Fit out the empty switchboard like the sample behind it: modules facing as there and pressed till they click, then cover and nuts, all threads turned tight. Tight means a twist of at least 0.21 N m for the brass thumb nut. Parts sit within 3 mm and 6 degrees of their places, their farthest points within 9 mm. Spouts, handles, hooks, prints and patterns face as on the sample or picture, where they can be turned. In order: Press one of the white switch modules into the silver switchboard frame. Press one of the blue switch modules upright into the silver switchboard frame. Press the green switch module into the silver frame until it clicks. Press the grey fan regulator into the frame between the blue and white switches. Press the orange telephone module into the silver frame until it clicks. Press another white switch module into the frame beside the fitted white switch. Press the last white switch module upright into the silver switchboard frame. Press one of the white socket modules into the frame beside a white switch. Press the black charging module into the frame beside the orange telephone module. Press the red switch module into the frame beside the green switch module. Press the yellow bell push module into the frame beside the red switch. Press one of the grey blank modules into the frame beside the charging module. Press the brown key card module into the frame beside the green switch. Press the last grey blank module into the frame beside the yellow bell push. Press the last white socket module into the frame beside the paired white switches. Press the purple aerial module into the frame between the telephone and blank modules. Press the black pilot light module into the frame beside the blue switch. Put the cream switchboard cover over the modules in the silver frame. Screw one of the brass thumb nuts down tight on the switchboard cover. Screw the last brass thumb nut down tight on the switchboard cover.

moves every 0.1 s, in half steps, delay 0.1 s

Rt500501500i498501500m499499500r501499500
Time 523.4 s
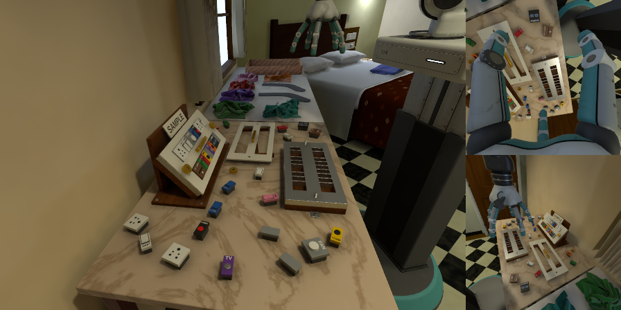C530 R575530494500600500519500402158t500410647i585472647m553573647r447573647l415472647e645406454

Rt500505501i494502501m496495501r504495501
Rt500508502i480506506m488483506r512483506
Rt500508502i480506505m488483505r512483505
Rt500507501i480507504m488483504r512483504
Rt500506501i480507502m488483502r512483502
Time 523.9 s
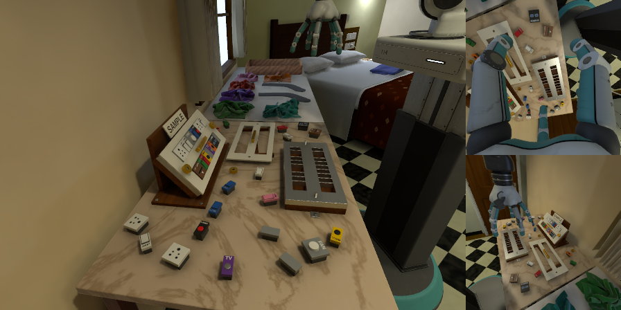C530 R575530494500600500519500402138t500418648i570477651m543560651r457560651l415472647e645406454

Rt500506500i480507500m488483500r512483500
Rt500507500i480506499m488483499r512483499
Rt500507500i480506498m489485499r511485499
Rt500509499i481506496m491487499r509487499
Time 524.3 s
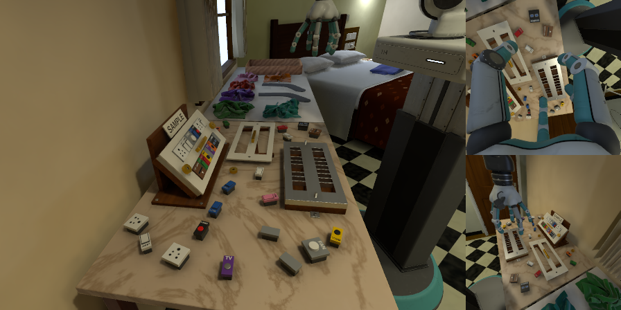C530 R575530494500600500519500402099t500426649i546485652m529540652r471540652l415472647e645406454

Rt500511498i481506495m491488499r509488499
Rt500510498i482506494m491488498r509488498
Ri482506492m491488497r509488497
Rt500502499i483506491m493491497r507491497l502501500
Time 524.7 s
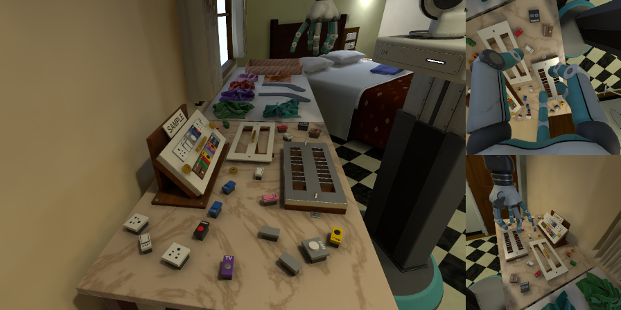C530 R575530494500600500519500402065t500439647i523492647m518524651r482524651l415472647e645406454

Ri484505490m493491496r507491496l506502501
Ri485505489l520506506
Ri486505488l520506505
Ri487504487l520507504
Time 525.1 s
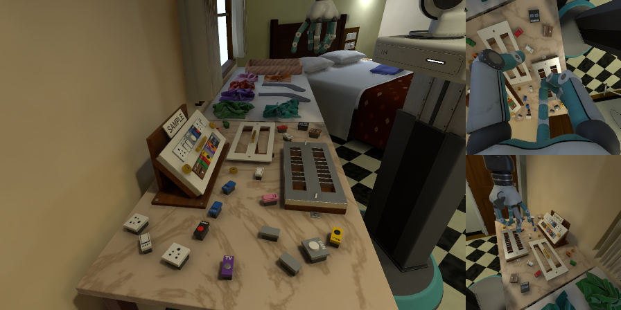C530 R575530494500600500519500402045t500441647i503499636m510513647r490513647l422475649e645406454

Ri488504486l520507502
Ri489504485l520507500
Ri490503485l520506499
Ri491503484l520506497
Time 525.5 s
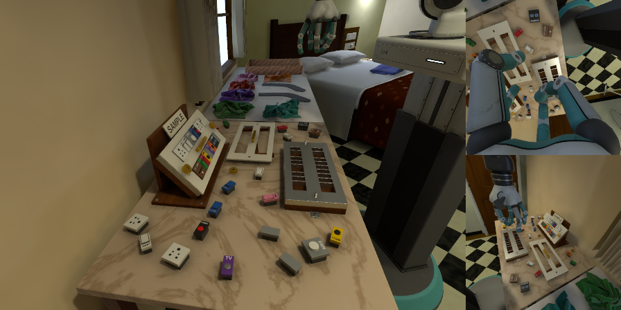C530 R575530494500600500519500402043t500441646i488504619m509512646r491512646l448483653e645406454

Ri494502487l519506496
Ri497501489l519506494
Ri499500492l518506493
Ri500500493l517506492
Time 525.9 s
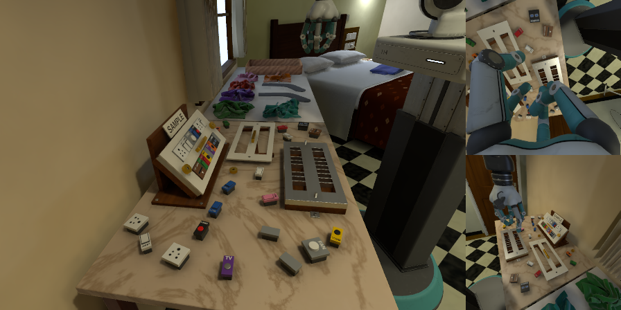C530 R575530494500600500519500402043t500441646i480507602m509512646r491512646l471490649e645406454

Ri501500493l517506491
R500506500l516505490
R500518500l515505489
R494542500500496500500l514505488
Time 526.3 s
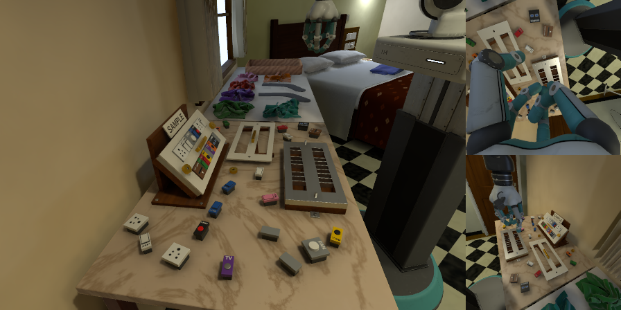C530 R575531494500600500519500402043t500441646i480507594m509512646r491512646l492497638e645406454

R482570499500492500500l513504487
R457588497500482500500l512504486
R429592495500470500500l511503487
R422594496500468500500l509503490
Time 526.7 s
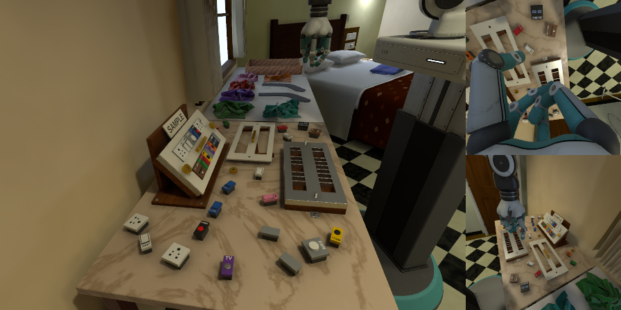C530 R570545493500600500526500403043t500441646i480507593m509512646r491512646l508503623e631408462

R439594496499474502500
R464580496499484502500
R486556498
R500532500
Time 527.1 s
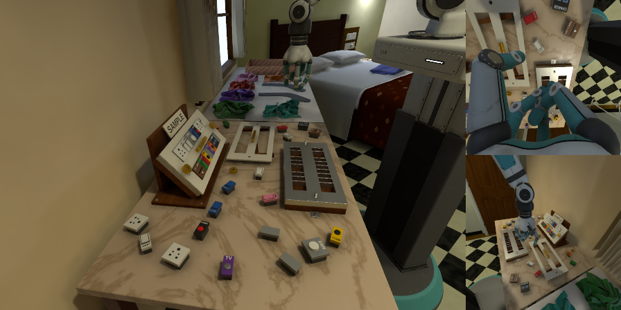C530 R556565492501600500544499410043t500441646i480507591m509512646r491512646l514504618e607417471

R504512501501500502500
R502500501
hold
hold
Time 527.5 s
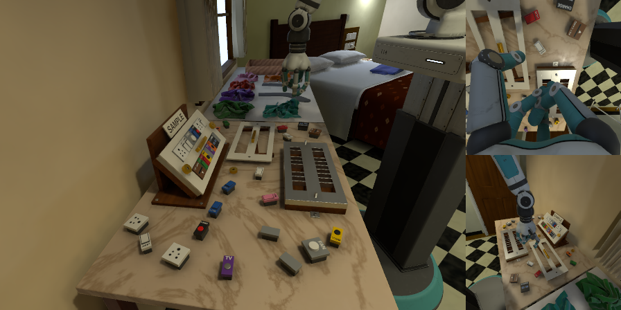C530 R556570492500600500544500410043t500441646i480507591m509512646r491512646l514504618e603419472

hold
hold
R504496501
hold
hold
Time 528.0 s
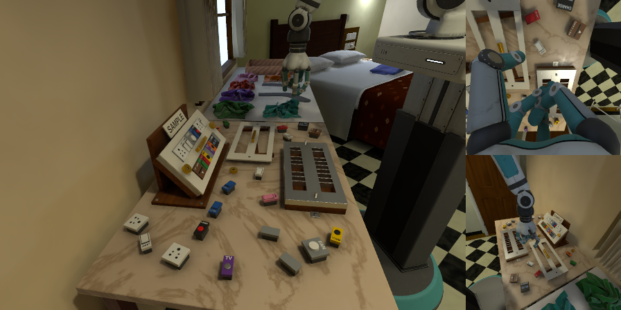C530 R556569492500600500544500410043t500441646i480507591m509512646r491512646l514504618e604419472

hold
R502502501
R502510499e500512500
R502522501e502524501
R502532501e502534501
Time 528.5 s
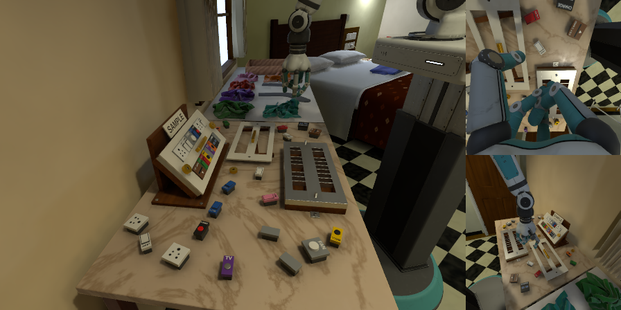C530 R556571492500600500544500410043t500441646i480507591m509512646r491512646l514504618e603420472

R502542501e498540501
R502550501e491546504
R502546501e495544503
R502540501e500540500
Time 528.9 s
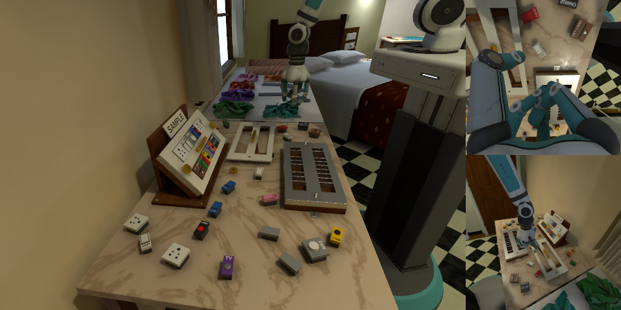C530 R556582492501600500544500410043t500441646i480507591m509512646r491512646l514504618e602429472

R502536501e502538499
R502538499e500540500
R502536499e502538499
R502536501e502538501
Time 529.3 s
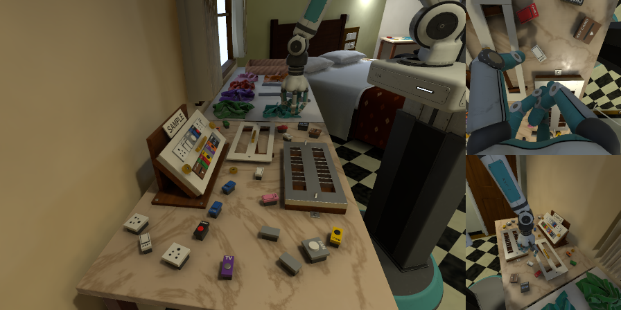C530 R556590492500600500544500410043t500441646i480507591m509512646r491512646l514504618e602438472

R502538501e499540502
R502540501e499540502
R500538500e500540500
R500536500e502538499
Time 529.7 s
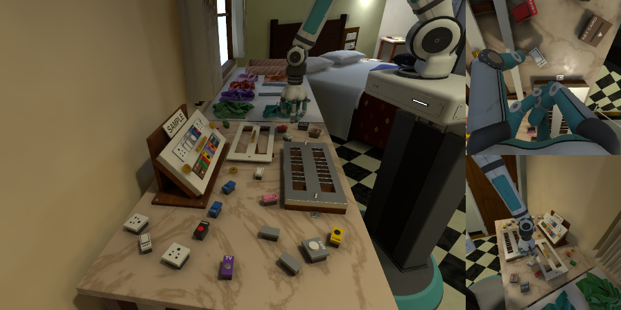C530 R556599492500600500544500410043t500441646i480507591m509512646r491512646l514504618e602447472

R502538501e502540501
R502538501e502540501
R502538501e502540501
R502532501e505536497
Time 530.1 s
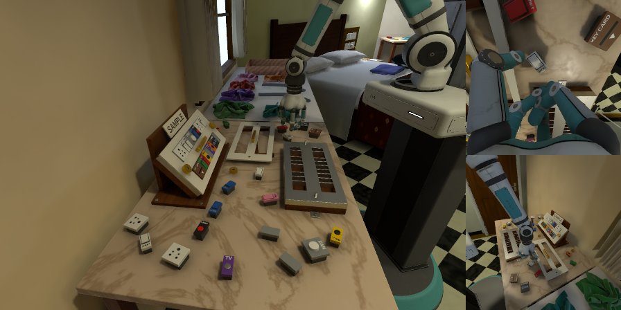C530 R556608492500600500544500410043t500441646i480507591m509512646r491512646l514504618e602456472

R502524501e509530496
R502512501e507516498
hold
hold
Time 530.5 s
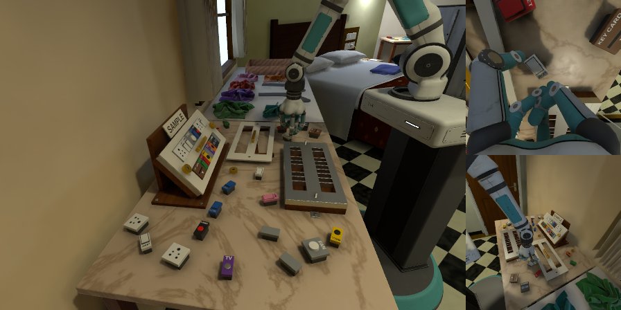C530 R556613492500600500544500410043t500441646i480507591m509512646r491512646l514504618e604462472

hold
hold
R502502499l503501496
R502514499
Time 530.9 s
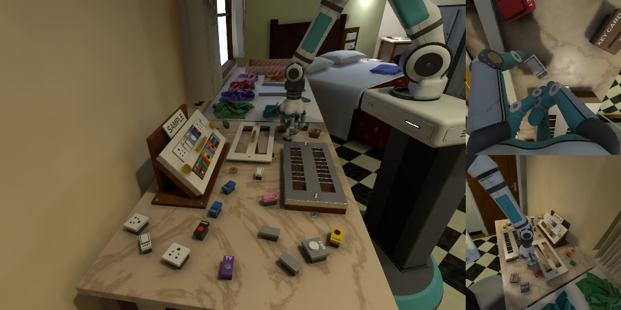C530 R556613492500600500544500410043t500441646i480507591m509512646r491512646l514504618e604462472

R501528498
R500528500499500502500
R502520501
R502510501
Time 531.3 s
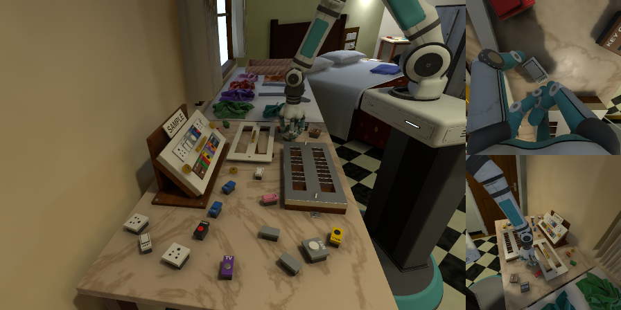C530 R556618492500600500544500410043t500441646i480507591m509512646r491512646l514504618e600465473

hold
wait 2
Rt500506500
hold
Rt500506500
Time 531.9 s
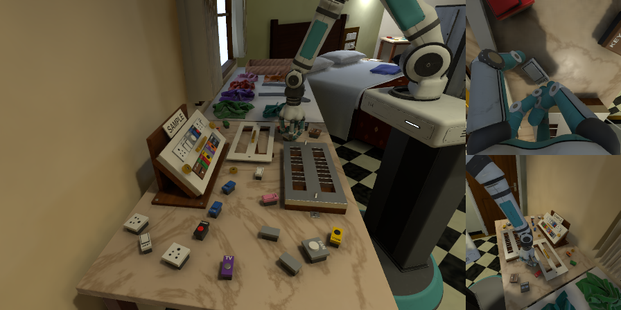C530 R556619492500600500544500410042t500442646i480507591m509512646r491512646l514504618e599466474

Rt500506500
Rt500505500
Rt500505500
Rt500505500r500499500
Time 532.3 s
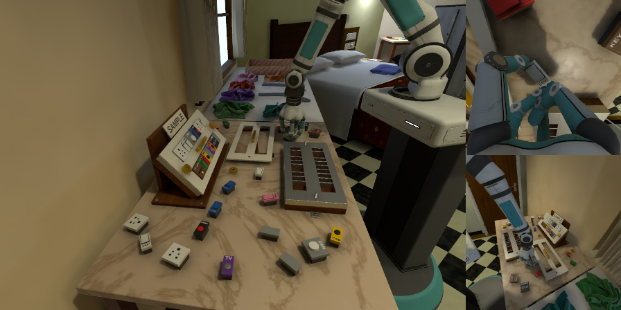C530 R556619492500600500544500410037t500450647i480507591m509512646r491512646l514504618e599466474

Rt500506499m500499500
Rt500507499m500498500r501498500
Rr500498500
Rt500507499m500497500r500497500
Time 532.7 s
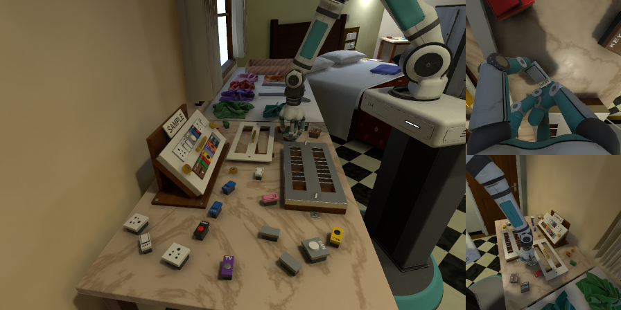C530 R556619492500600500544500410036t500453647i480507591m509513647r492513647l514504618e599465474

Rr500496499
R502498499m500496499r500495498
R502484499m500495498
R501464496500504500500
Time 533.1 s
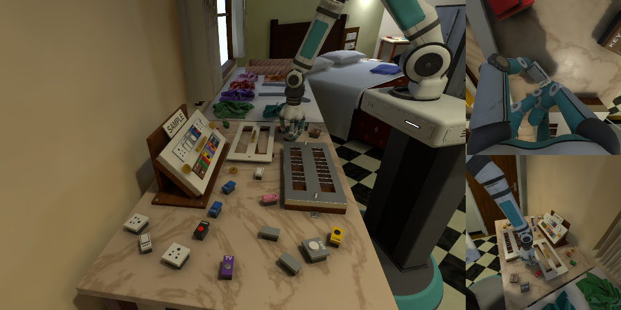C530 R556618492500600500544500410035t500454647i480507591m509513648r491513648l514504618e599465474

R498440483500516500500
R497428464500530500500
R493446440500550500500
R488472422498566499500
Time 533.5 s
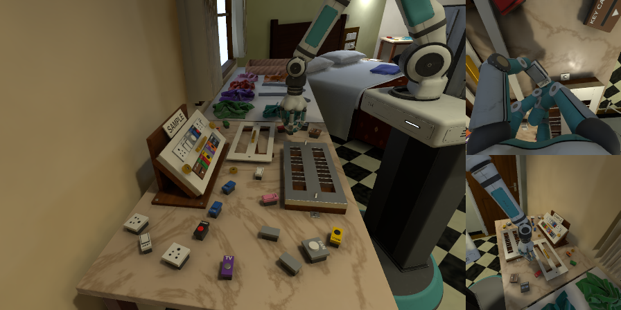C530 R555605486499600500528501404035t500453647i480507591m509512647r491512647l514504618e608459468

R486490415498572499500
R486498415498574499500
R486500413500574500500
R486498413500574500500
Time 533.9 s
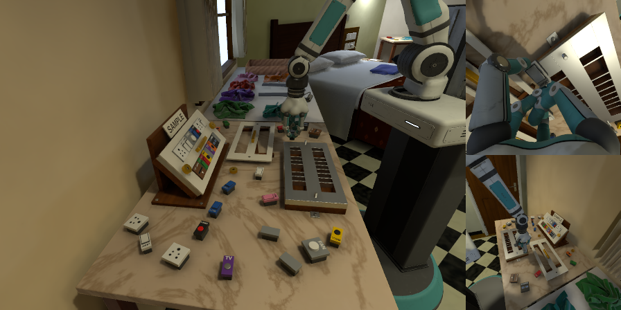C530 R552604467500600501474500404035t500453647i480507591m509512647r491512647l514504618e610457460

R486498415498574501500
R486500415498574501500
R486500415498574499500
R486498415498576499500
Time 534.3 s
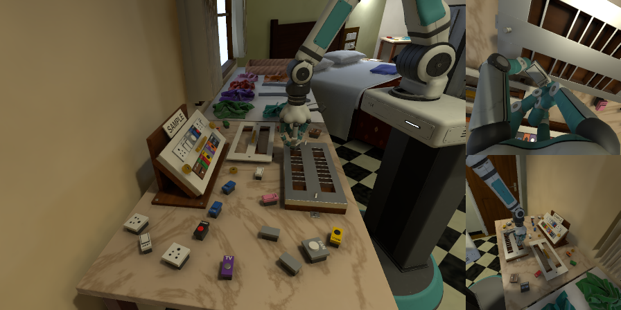C530 R549604448500600501426501433035t500453647i480507591m509512647r491512647l514504618e608458452

R488498414498576501500
R487500411499576502500
R487500418500572500500
R488498428498564501500
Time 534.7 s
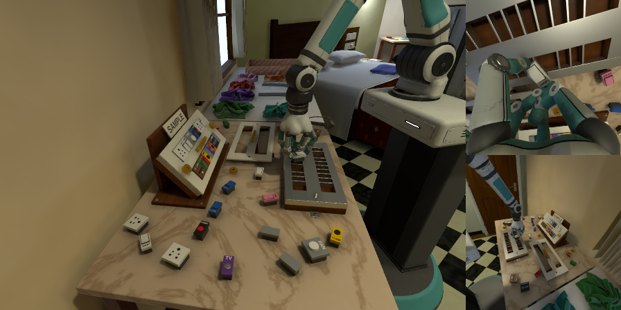C530 R545604428500600501401500484035t500453647i480507591m509512647r491512647l514504618e606460444

R493498450498546501500
R497498474498526499500
R499498489498512499500
hold
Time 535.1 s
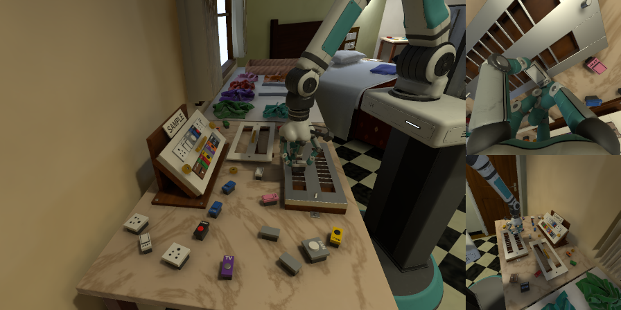C530 R544604418500600501401500514035t500453647i480507591m509512647r491512647l514504618e604461439

hold
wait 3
R501500504
hold
hold
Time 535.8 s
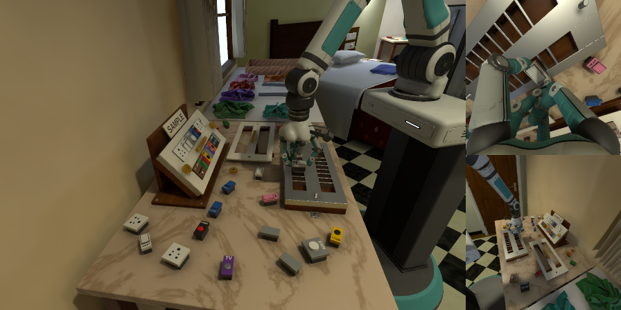C530 R544604418500600501401500514035t500453647i480507591m509512647r491512647l514504618e604461439

hold
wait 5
R501504504498502501500
R500510508498504501500
R500518506
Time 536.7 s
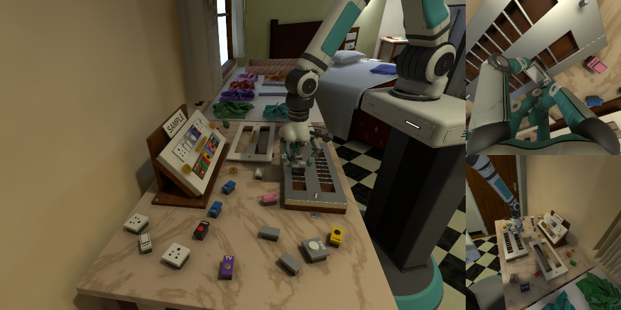C530 R544605418500600500401500515035t500453647i480507591m509512647r491512647l514504618e603462439

R501522502
R499518502
R499512504
R499506504
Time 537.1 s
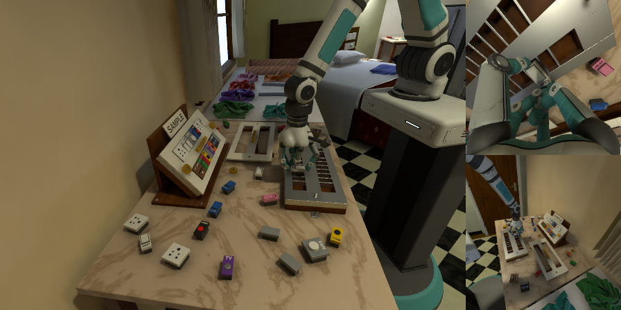C530 R543609419500600500401500516035t500453647i480507591m509512647r491512647l514504618e600464438

R499502502
hold
R499500502499500502500
Rm499501500r500501500
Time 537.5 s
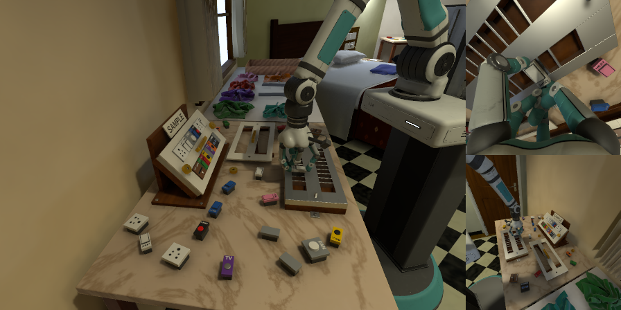C530 R543610419500600500401500516034t500452647i480507591m509511647r492511647l514504618e600464438

Rm499502500
Rt500493501m499502500r500502501
Rt500492501r501501500
Rt500492501r501500500
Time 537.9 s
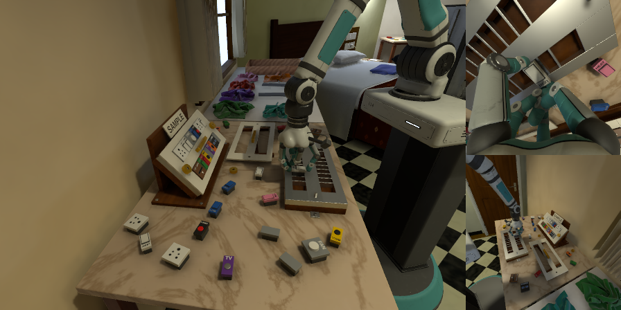C530 R543610419500600499401500516038t500449648i480507591m508513647r491513647l514504618e600464438

Rt500494500m501499500r500499500
R501498502t500496499
Rt500497499
hold
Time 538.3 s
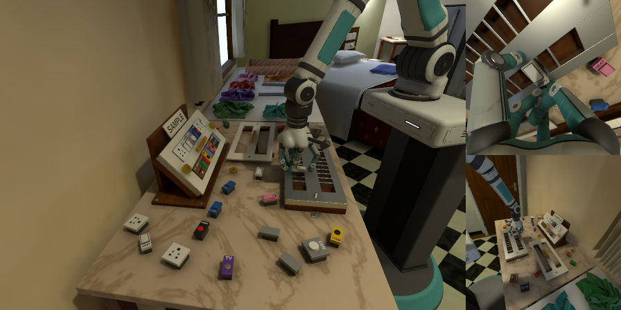C530 R543610419499600499401499516043t500441647i480507591m509512647r492512647l514504618e600464438

Rt500500499
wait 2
R497476503499500489500l503501495
R499456502498500479500
R524466496497500474500
R548490492497500474500
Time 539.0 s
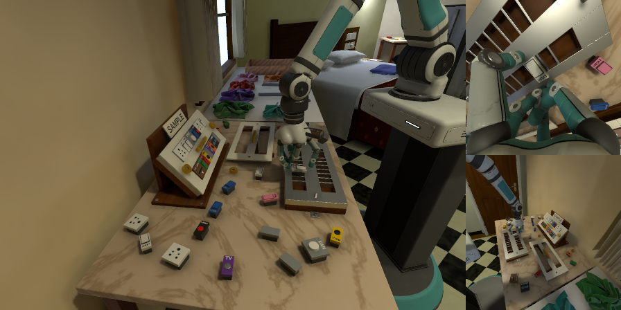C530 R543605419507600499402507516043t500441646i480507591m509512647r492512647l514504617e600464439

R537506493498500485500
R513516499
R501522502
R499524502
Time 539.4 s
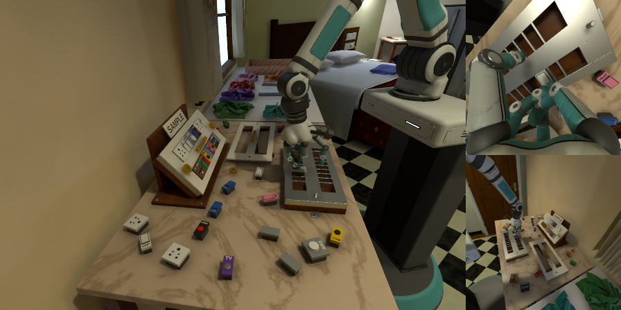C530 R550606417519598497403519516042t500441646i480507591m508512647r492512647l514504617e599465438

R499532504r498502501
R495536505m502503503r497504502
R501536504499500498500m503509505r497511505
R508528502m502515507r499518507
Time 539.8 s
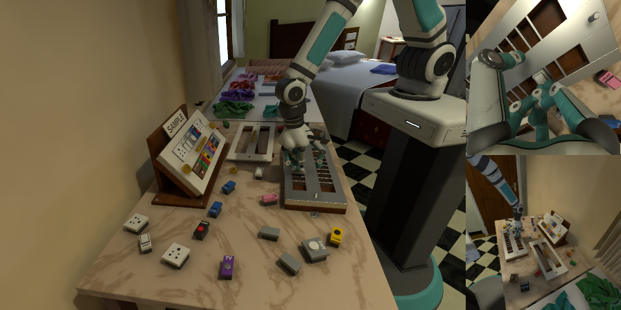C530 R548609418518598497403518516034t500441646i480507591m507503641r492503642l514504617e595467438

R516502502m501522508r500523508
R518480501
R510480501m502506505r501505504
Rt500501500m503497502r501496501
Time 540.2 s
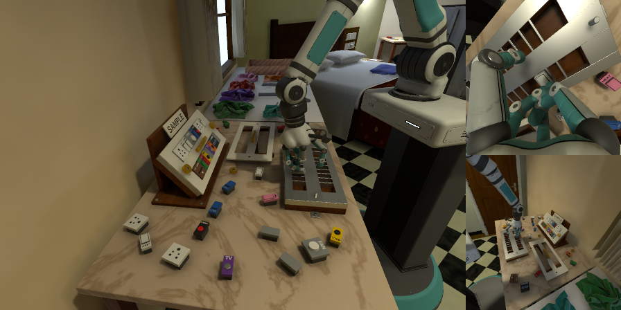C530 R550607417519598497403520516046t500441646i480507591m506515646r492516646l514504617e597466438

Rt500502500m502492500r500493500
Rt500501500m500496499r500496499
R501496502t500499500
R501490502
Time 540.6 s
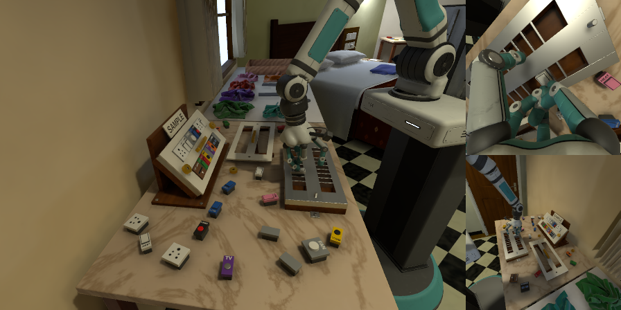C530 R550607417520598497403520516042t500442646i480507591m509512648r492512647l514504617e598465438

R498484501
R480488505
R464496509
R475500508
